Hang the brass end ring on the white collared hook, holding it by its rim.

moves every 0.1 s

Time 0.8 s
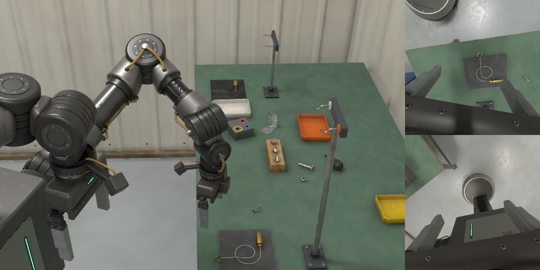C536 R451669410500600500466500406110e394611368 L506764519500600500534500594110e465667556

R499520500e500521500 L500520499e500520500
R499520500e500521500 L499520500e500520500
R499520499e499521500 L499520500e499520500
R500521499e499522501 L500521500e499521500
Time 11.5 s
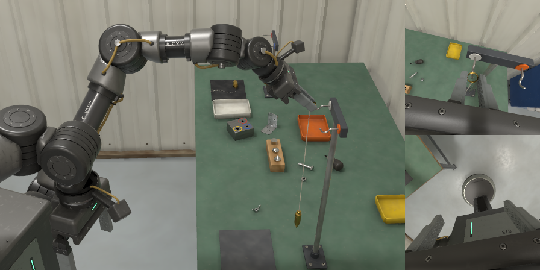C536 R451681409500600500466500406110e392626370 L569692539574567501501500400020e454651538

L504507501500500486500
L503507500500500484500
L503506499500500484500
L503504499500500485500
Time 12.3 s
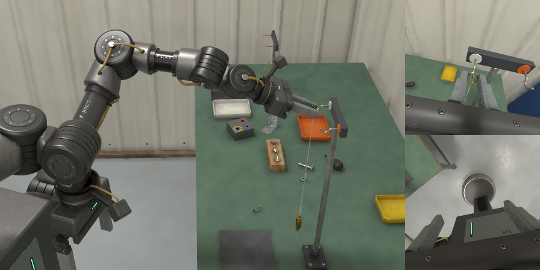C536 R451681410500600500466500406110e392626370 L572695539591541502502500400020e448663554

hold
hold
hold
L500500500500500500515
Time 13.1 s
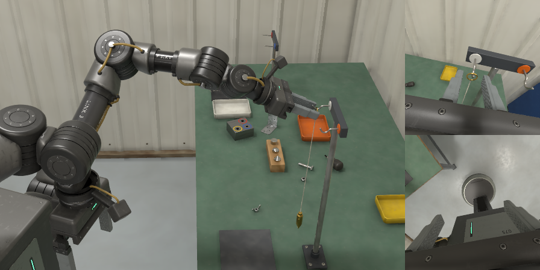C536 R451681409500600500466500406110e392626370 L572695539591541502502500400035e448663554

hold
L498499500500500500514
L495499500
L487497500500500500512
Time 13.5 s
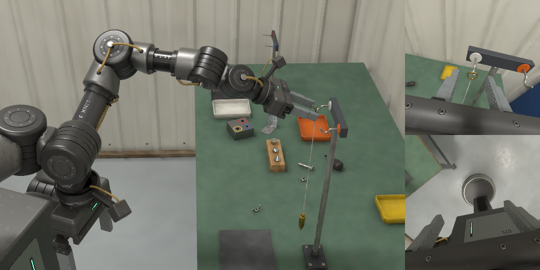C536 R451681409500600500466500406110e392626370 L570695539591541502502500400055e447663555

L476494499
R499500500 L466490499500500500512
L458488500
L458488500500500500507
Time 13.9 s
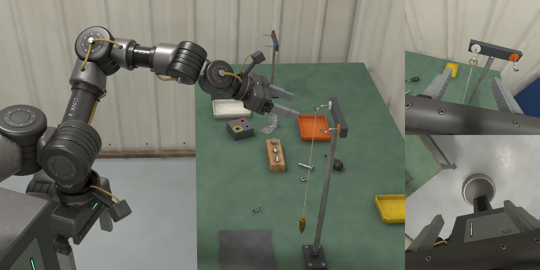C536 R451681410500600500466500406110e393626370 L556691539591540502502500400079e435662559

L463490499
L474494499
L486497500
L495499500
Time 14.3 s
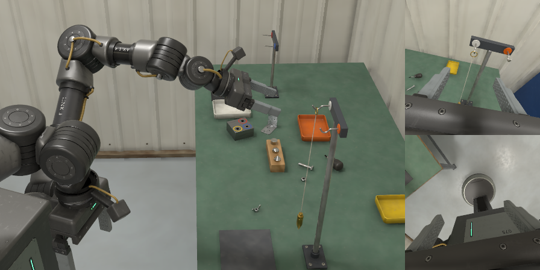C536 R451681410500600500466500406110e393626370 L546689539592540501502500400080e425662561

hold
hold
hold
hold
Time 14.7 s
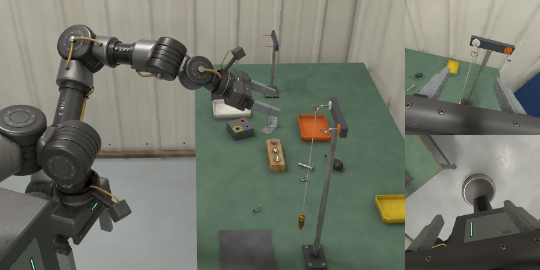C536 R451681410500600500466500406110e393626370 L546689539591541501502500400080e425662561

hold
hold
hold
hold
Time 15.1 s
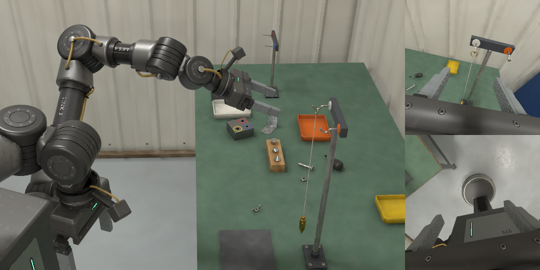C536 R451681410500600500466500406110e393626370 L546689539591541501502500400080e425662561

hold
hold
hold
hold
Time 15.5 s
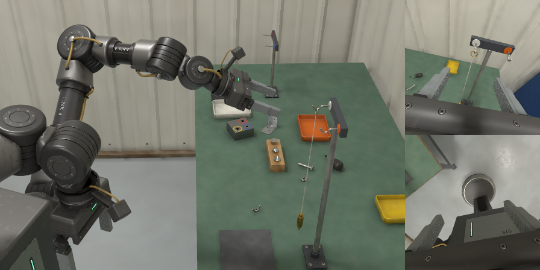C536 R451681410500600500466500406110e393626370 L546689539591541501502500400080e425662561

hold
hold
hold
hold
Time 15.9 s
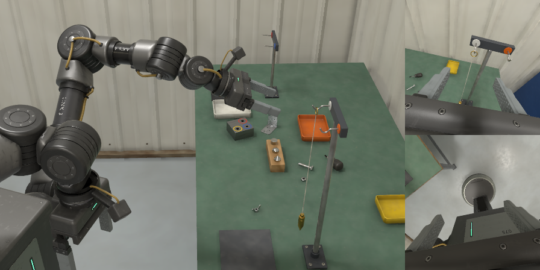C536 R451681410500600500466500406110e393626370 L546689539591541501502500400080e425662561

hold
hold
hold
hold
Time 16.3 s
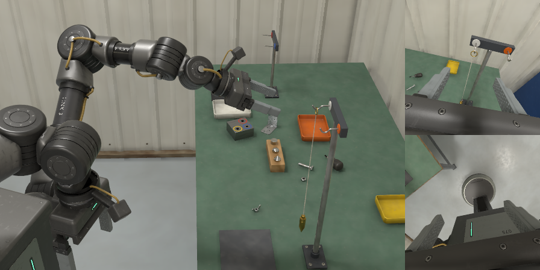C536 R451681410500600500466500406110e393626370 L546689539591541501502500400080e425662561

done
